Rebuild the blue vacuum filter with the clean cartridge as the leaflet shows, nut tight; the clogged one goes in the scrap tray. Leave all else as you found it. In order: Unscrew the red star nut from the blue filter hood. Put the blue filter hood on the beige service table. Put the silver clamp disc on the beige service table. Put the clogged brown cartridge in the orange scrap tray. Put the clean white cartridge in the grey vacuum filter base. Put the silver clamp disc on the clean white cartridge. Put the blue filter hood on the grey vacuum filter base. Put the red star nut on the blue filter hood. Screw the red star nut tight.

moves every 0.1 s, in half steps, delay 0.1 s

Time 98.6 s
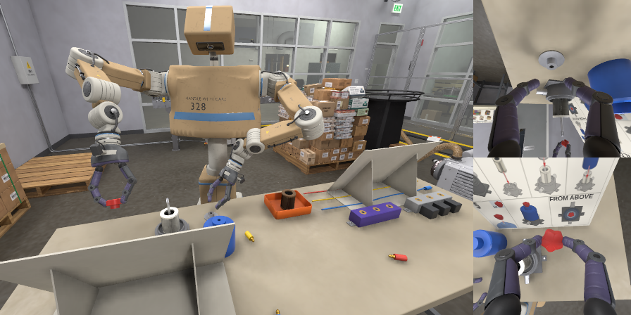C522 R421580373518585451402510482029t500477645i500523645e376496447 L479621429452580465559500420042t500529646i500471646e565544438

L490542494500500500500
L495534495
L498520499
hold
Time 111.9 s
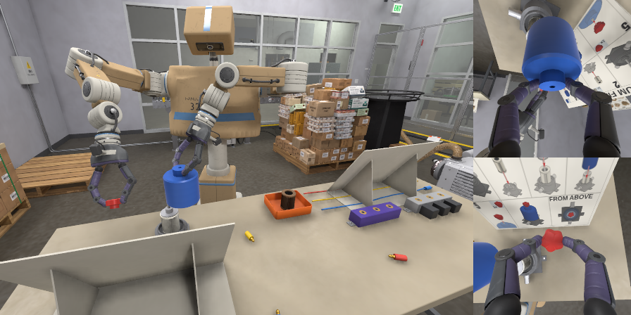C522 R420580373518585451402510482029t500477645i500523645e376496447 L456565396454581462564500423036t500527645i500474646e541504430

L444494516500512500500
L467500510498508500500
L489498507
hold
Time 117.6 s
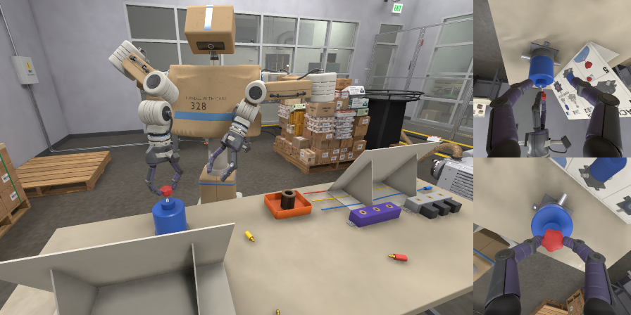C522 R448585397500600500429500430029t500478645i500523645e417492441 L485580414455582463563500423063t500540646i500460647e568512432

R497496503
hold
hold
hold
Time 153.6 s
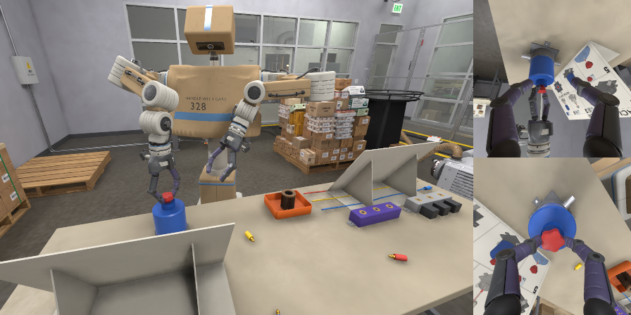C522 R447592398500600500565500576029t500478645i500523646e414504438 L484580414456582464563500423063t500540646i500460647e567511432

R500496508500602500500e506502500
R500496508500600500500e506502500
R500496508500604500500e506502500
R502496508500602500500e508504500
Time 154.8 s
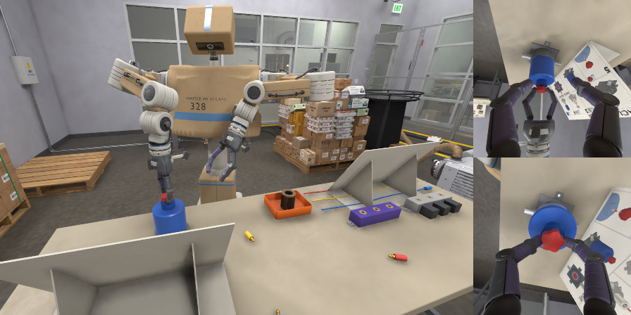C522 R446592398499600500545500410029t500478645i500523646e414505438 L484580414456582464563500423063t500540646i500460647e567511432

R503496505500554500500
R503494505500554500500
R503496505500552500500
R503496503500536498500
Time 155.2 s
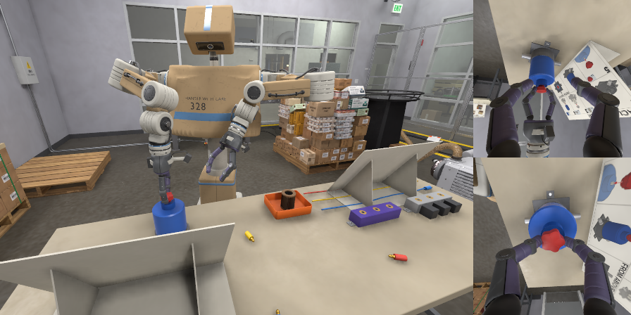C522 R446592398500600500508500400029t500478645i500523646e414505438 L484580414456582464563500423063t500540646i500460647e567511432

hold
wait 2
Rt500530486i500458477
Rt500511497i500484495
Rt500499500i500501500
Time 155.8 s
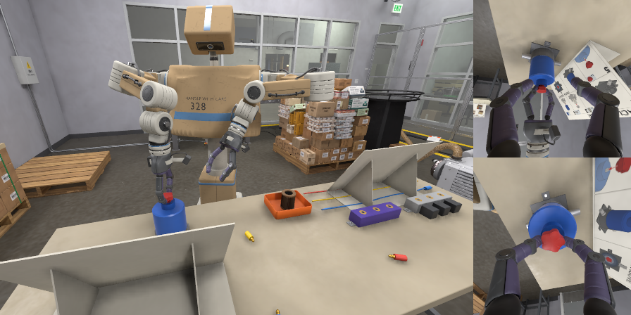C522 R446592398500600500498500400030t500477645i500523646e413506438 L484580414456582464563500423063t500540646i500460647e567511432

Rt500497500i500503500
R501496504500502500500t500495500i500504500
Rt500491500i500508500
hold
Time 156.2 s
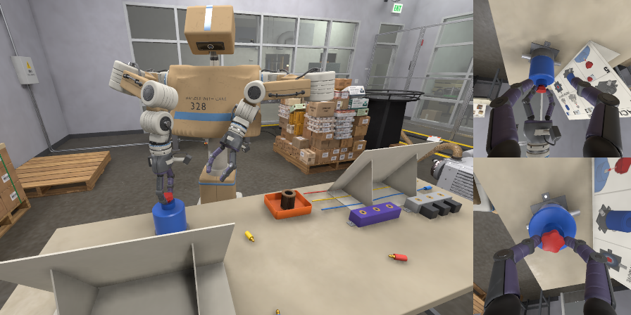C522 R447592398500600500497500400040t500472646i500528646e414506438 L485580414456582464563500423063t500540646i500460647e567511432

Rt500495500i500505500
hold
hold
R497480505
R495462503
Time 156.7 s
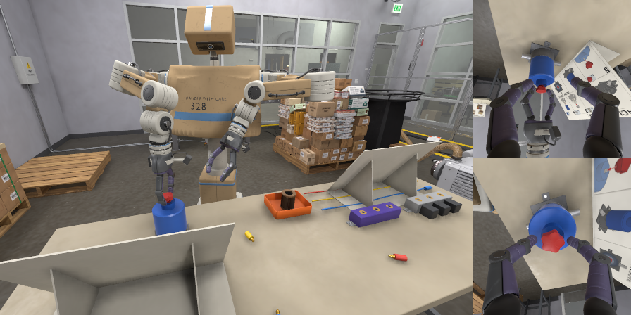C522 R447591398500600500497500400050t500467646i500533646e413505438 L485580414456582464563500423063t500540646i500460647e567511432

R486456503496500499500e481464505
R473460500489498499500e458460506
R454472499483496496500
R437484497478496495500
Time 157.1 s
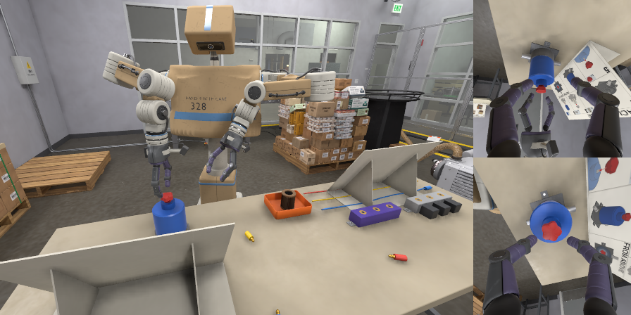C522 R443583397501600494498494400050t500467646i500533646e403497439 L485580414455582464563500423063t500540646i500460647e567511432

R424490494472494495500
R416490492468494494500
R414490493467494492500
R414492493467494492500
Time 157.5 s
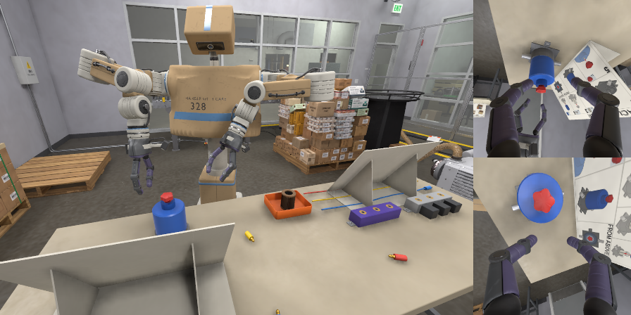C522 R427581395506596473501473404050t500467646i500533646e378498445 L484580414456582464563500423063t500540646i500460647e567511432

R420492493469494493500
R426492494472494495500
R445494495478496495500
R462496497485496498500
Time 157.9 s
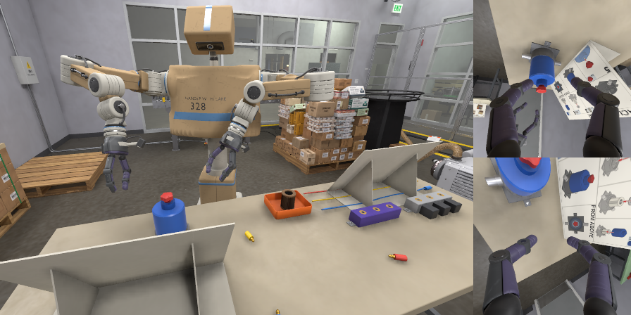C522 R411580392512588454503453412050t500467646i500533646e360502456 L484580414456582464563500423063t500540646i500460647e567511432

R484496500492498500500
R496496501
hold
hold
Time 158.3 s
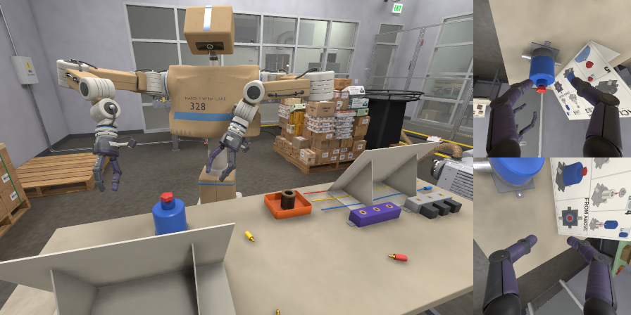C522 R407580391513585449504448414050t500467646i500533646e357503459 L484580414456582464563500423063t500540646i500460647e567511432

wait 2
R504498501
hold
R504496501
hold
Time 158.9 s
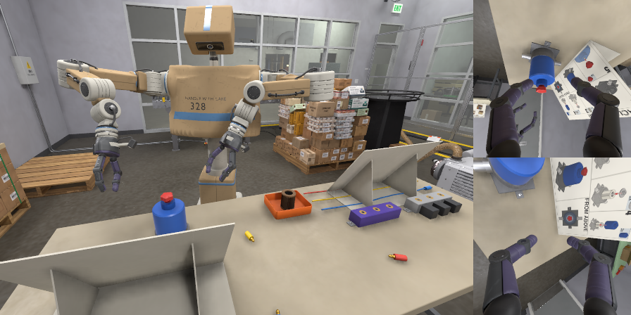C522 R407580391513585449504449414050t500467646i500533646e357503458 L484580414456582464563500423063t500540646i500460647e567511432

hold
hold
hold
hold
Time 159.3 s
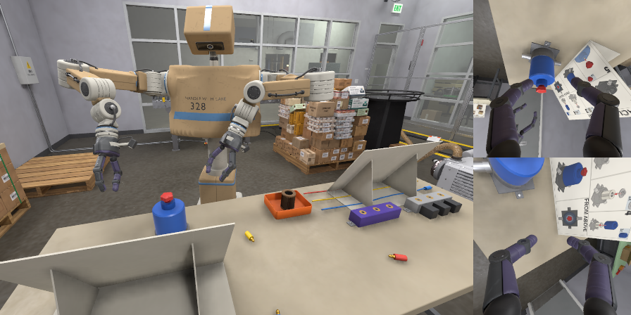C522 R407580391513585449504448414050t500467646i500533646e357503458 L484580414456582464563500423063t500540646i500460647e567511432

hold
hold
hold
hold
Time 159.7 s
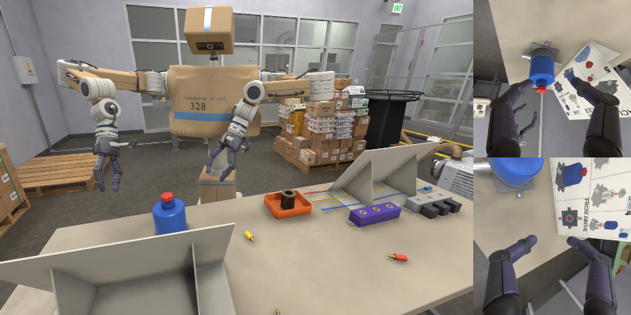C522 R407580391513585449504448414050t500467646i500533646e357503458 L484580414456582464563500423063t500540646i500460647e567511432

done
